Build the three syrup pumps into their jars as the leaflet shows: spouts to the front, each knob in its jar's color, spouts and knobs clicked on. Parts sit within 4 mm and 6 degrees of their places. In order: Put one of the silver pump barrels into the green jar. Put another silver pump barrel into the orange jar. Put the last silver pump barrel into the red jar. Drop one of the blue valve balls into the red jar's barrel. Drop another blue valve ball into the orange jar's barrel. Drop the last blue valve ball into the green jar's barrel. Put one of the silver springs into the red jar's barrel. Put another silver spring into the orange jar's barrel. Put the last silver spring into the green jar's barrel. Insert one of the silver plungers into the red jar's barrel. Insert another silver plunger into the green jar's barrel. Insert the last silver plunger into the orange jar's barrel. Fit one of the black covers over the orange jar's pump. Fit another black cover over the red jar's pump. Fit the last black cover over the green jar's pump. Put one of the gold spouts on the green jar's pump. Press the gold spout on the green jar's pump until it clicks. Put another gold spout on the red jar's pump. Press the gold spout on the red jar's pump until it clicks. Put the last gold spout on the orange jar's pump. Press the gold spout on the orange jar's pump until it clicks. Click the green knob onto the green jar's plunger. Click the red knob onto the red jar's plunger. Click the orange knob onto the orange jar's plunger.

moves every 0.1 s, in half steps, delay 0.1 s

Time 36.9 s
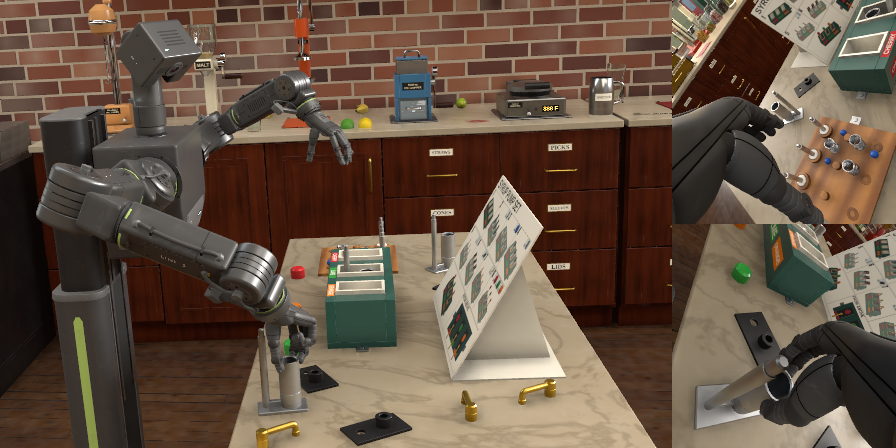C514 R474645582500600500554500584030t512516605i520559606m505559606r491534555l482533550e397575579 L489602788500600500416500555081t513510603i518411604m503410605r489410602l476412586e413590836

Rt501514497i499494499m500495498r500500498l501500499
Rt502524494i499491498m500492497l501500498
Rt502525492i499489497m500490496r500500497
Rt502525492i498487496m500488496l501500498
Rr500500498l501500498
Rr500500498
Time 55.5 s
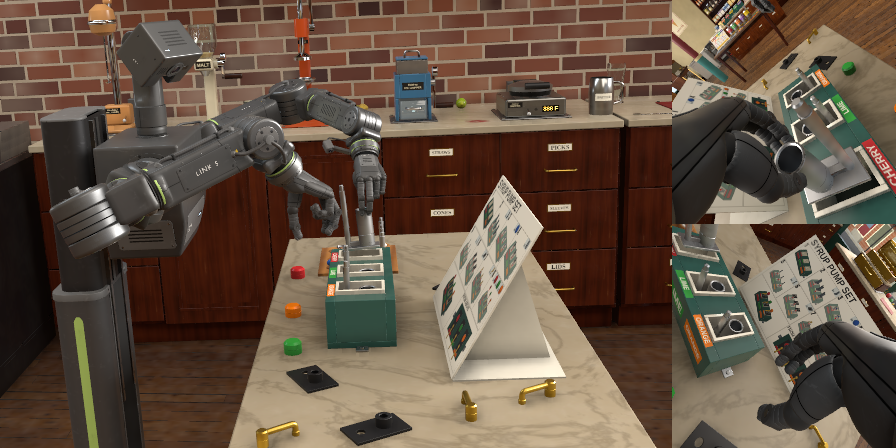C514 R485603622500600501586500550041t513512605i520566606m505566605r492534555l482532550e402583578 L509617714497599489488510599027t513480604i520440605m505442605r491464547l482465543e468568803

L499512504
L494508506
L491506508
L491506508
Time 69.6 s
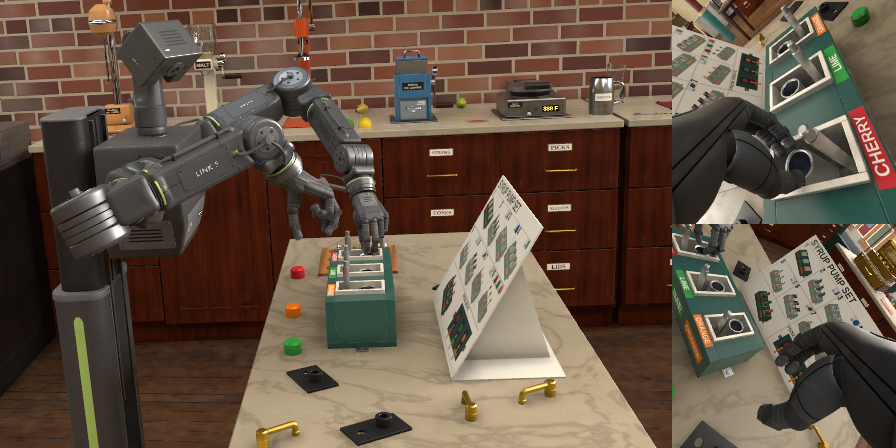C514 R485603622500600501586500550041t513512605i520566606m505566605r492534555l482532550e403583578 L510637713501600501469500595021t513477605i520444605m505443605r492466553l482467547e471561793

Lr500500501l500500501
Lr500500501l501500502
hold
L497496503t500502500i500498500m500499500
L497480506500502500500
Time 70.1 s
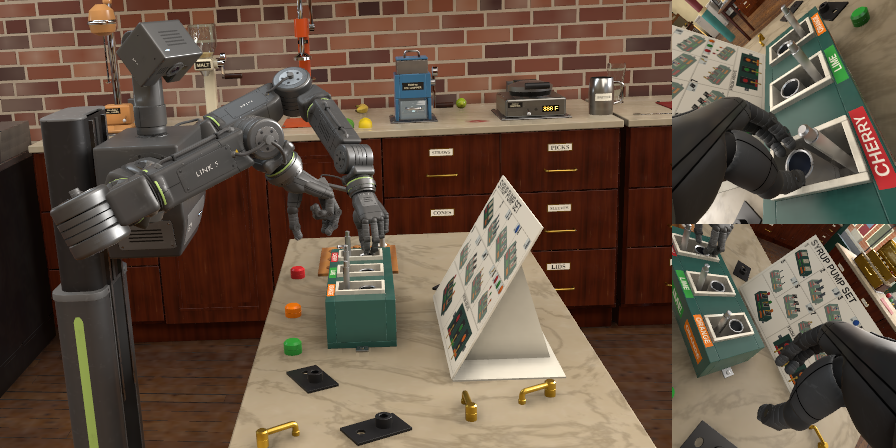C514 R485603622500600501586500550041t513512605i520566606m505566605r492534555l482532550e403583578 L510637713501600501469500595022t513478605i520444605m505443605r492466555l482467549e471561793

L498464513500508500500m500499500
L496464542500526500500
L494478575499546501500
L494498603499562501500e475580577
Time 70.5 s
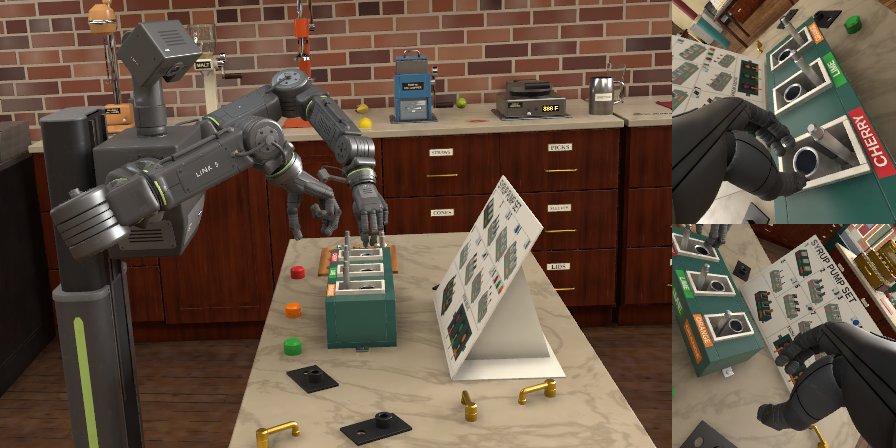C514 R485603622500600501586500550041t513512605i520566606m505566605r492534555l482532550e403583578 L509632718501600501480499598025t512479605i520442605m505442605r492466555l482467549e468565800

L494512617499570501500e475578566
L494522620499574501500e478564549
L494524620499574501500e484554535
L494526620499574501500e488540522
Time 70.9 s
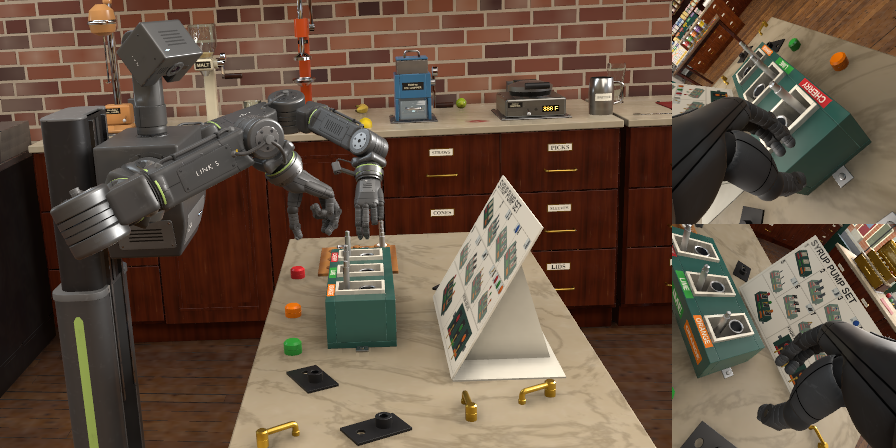C514 R485602622500600501586500550041t513512605i520566606m505566605r492534555l482532550e403583578 L509634735501600500515500599025t512479605i520442605m505442605r492466555l482467549e465574809

L492526619500574500500
L494534614501572501500e499522504
L494540603501564501500e507502493
L496546573501546501500e513490485
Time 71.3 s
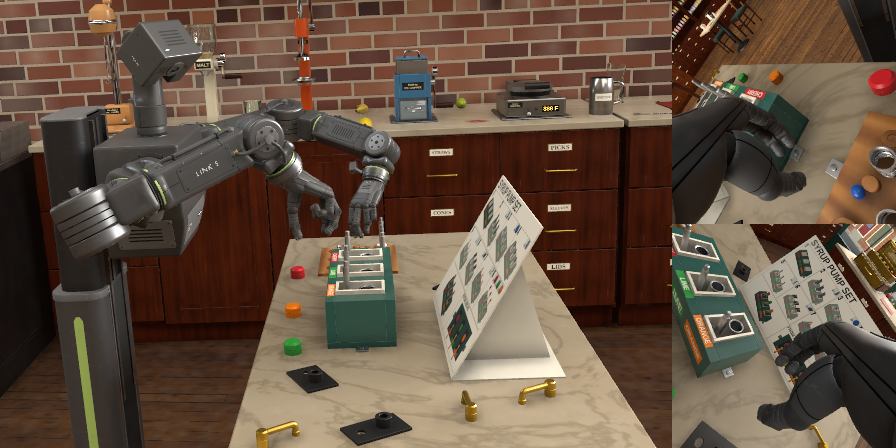C514 R485602622500600501586500550041t513512605i520566606m505566605r492534555l482532550e402583578 L508640756500600499557501582025t512479605i520442605m505442605r492466555l482467549e463581812

L496546542501526501500e513494485
L497532517503512500500
L497518506
hold
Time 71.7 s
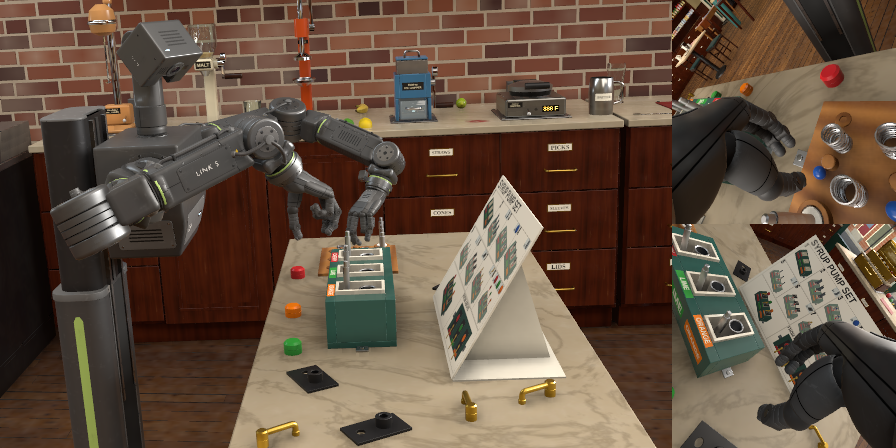C514 R485603622500600500586500550041t513512605i520566606m505566605r492534555l482532550e403583578 L508646761500600499566501575025t512479605i520442605m505442605r492466555l482467549e464580811

hold
hold
L499514501
L500532500
L500552500
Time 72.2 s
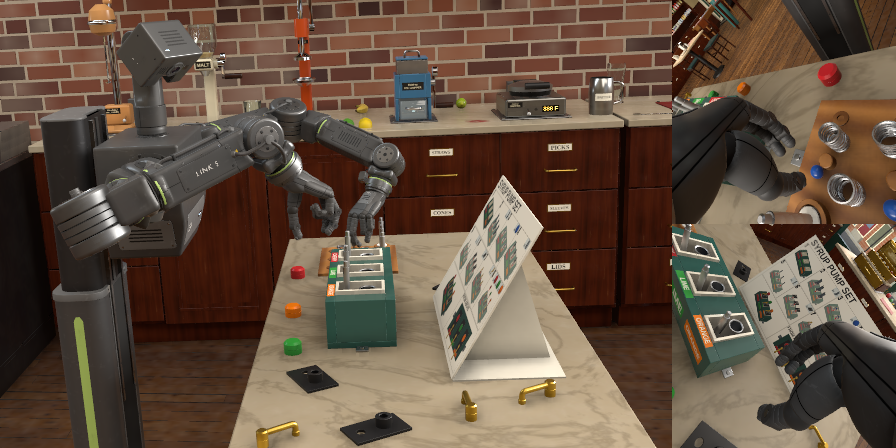C514 R485602622500600500586500550041t513512605i520566606m505566605r492534555l482532550e403583578 L508647761500600500566500575025t512479605i520442605m505442605r492466555l482467549e465580810

L500562500
L499560501
L499548501e512520489
L497530503
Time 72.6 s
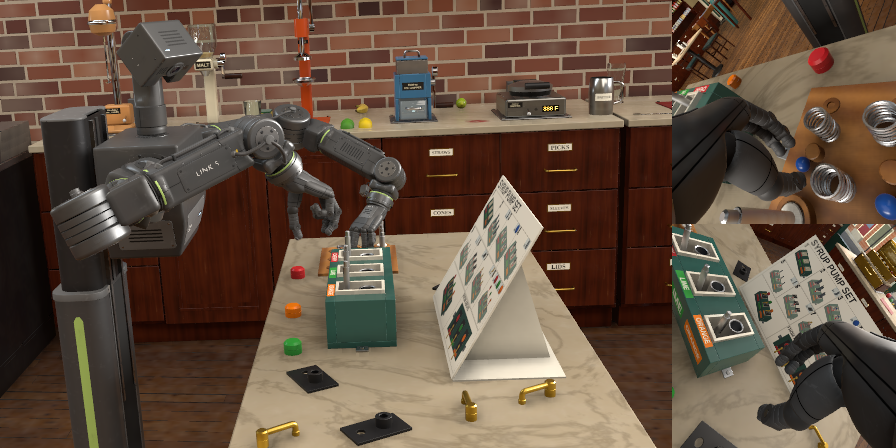C514 R485602622500600500586500550041t513512605i520566606m505566605r492534555l482532550e403583578 L508656761500600500566500575025t512479605i520442605m505442605r492466555l482467549e466585809

hold
L497504500
hold
hold
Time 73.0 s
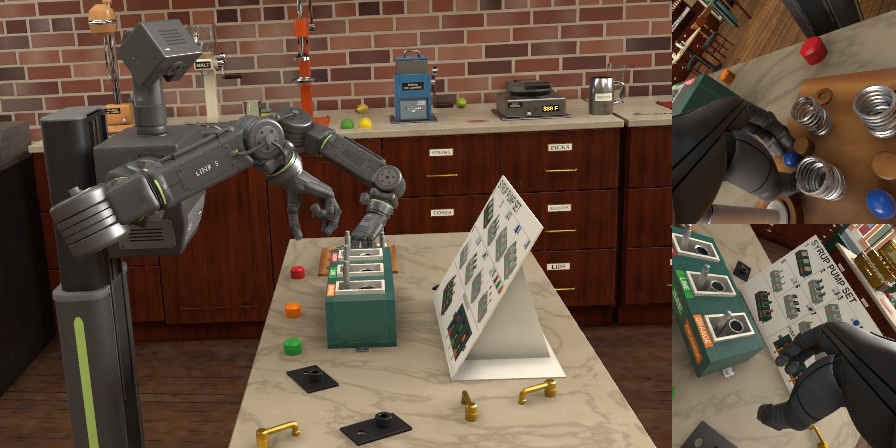C514 R485603622500600500586500550041t513512605i520566606m505566605r492534555l482532550e402583578 L508660761500600500566500575025t512479605i520442605m505442605r492466555l482467549e467586809

hold
Lt500496500i500503500m500503500
Lt500494500i500505500m500505500
Li500505500m500505500
Lt500495500i500505500m500505500
Lt500495500i500505500m500505500
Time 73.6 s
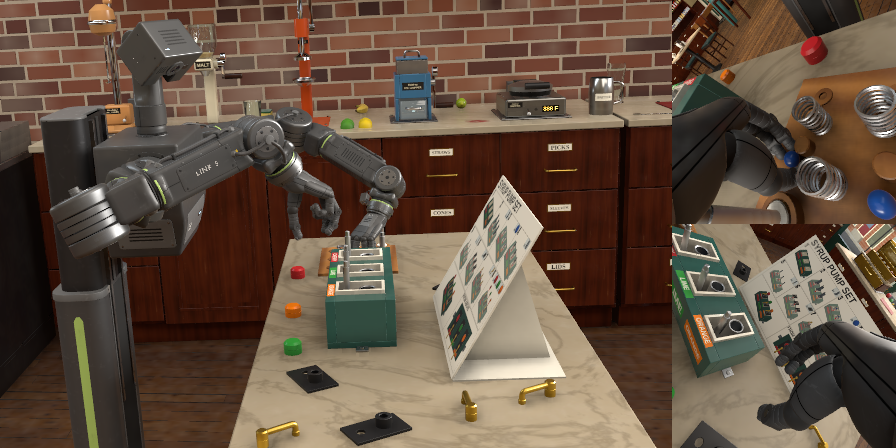C514 R485602622500600501586500550041t513512605i520566606m505566605r492534555l482532550e402583578 L508660761500600500566500575015t512474605i520446606m505447605r492466555l482467549e467586808

Lt500495500i500500499m500505500
Lt500500499m500503500
Lt500495498i499504499m500502499
Lt501491497i499507499m500504498r500500498l500500498
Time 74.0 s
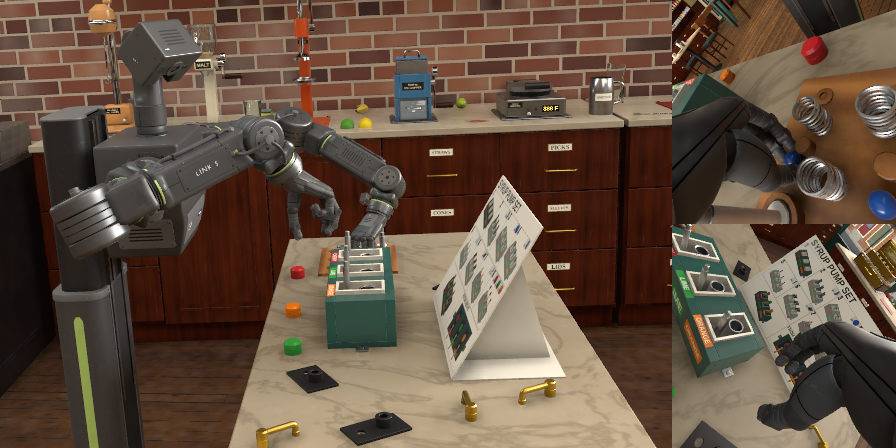C514 R485603622500600501586500550041t513512605i520566606m505566605r492534555l482532550e402583578 L508660761500600500566500575012t513472605i520446605m505450606r492466555l482467549e467586808

Lt501490497
Lm500504498r500500497
Lt500495499i500505499m500503498l500500498
Lr500500498
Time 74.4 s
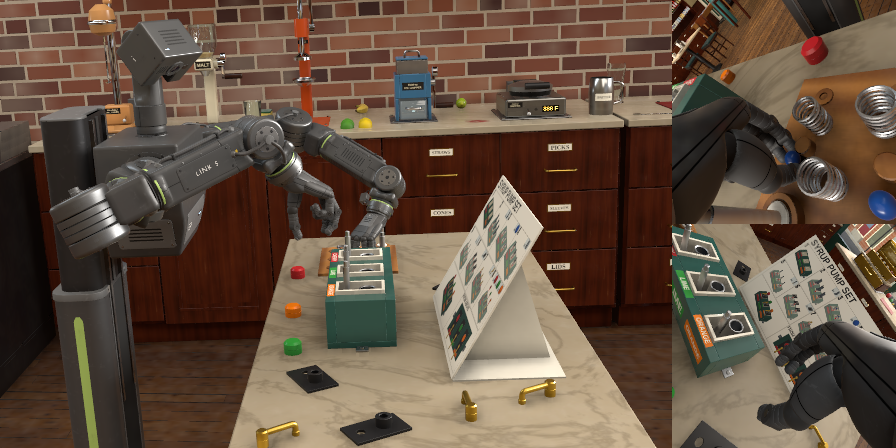C514 R485603622500600501586500550041t513512605i520566606m505566605r492534555l482532550e402583578 L508660761500600500566500575009t513471604i520448606m505450606r492466553l482467548e467586808

Lr500500498l500500498
Lt500494498r500500498l500499498
Lt500493498r500500498
Lt500492497i499506498
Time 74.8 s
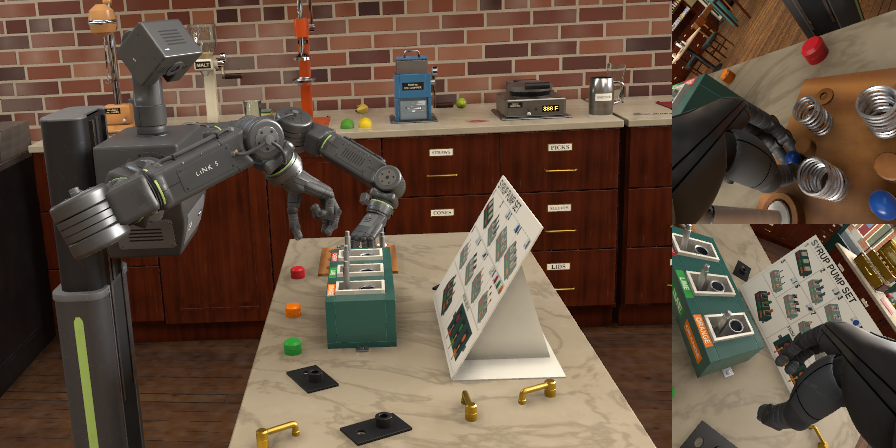C514 R485603622500600501586500550041t513512605i520566606m505566605r492534555l482532550e402583578 L508660761500600500566500575010t513471604i521448606m506450605r492466550l482466545e467586808

Lm499504498r500499498l500499499
Ll500499498
Lt501492498
Lr499499499
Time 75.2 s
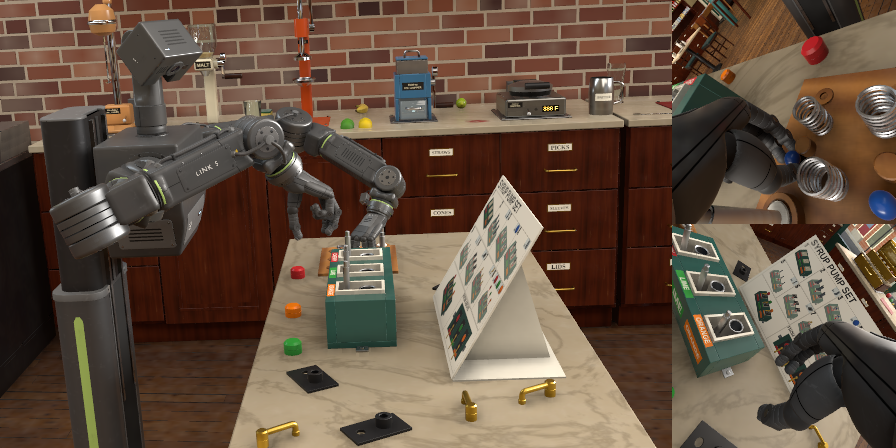C514 R485603622500600501586500550041t513512605i520566606m505566605r492534555l482532550e402583578 L508660761500600500566500575009t512471604i521448606m505451605r492465548l482465543e467586808

L497498503
hold
hold
L494478497500498500500
L492454491500494500500
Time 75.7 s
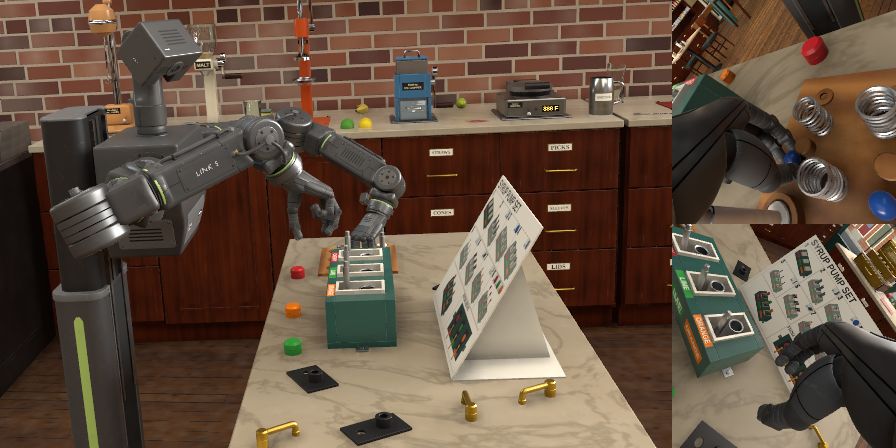C514 R485603622500600501586500550041t513512605i520566606m505566605r492534555l482532550e402583578 L508660761500600500566500575009t512470604i521448606m505451604r491464548l482465543e467586809

L486422477500486500500
L479398464500480500500t501495499i499505499m501501500e476446518
L475380451500474500500l500501501
L471374447500472500500t501493498i498506498
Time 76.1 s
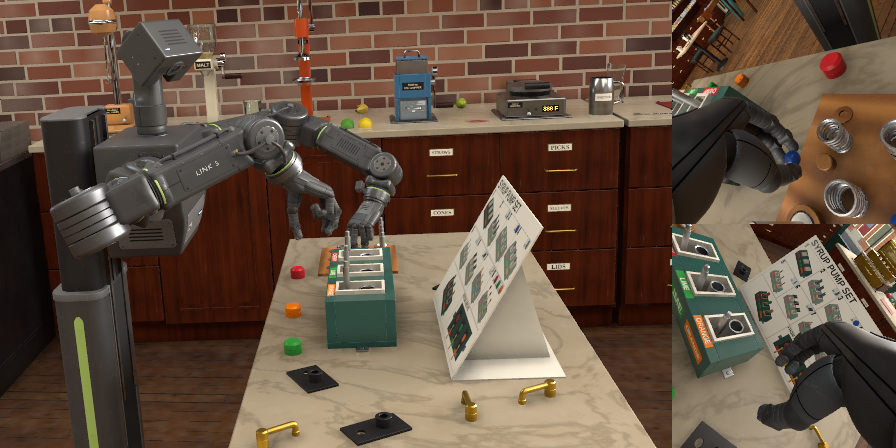C514 R485602622500600500586500550041t513512605i520566606m505566605r492534555l482532550e403583578 L506647757500600500560500580009t512471604i521448606m505451605r491464548l482465543e463578812

L470374446500472500500m500503499e474442511
L473382449499472501500t502492497e476444507
L477402459499476501500l501499499
L482428470499482501500
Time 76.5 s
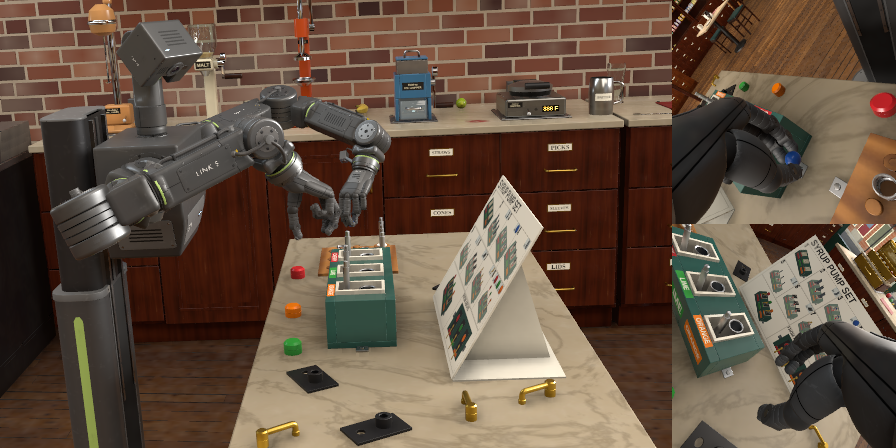C514 R485602622500600501586500550041t513512605i520566606m505566605r492534555l482532550e403583578 L502629749501600501548499588009t512471604i520448605m505451605r491464548l481466544e460571813

L489458483r500499499
L493480493t501493498m500501499
Lt501494499i499505499m500501500r500500501l500500501
Ll500501501
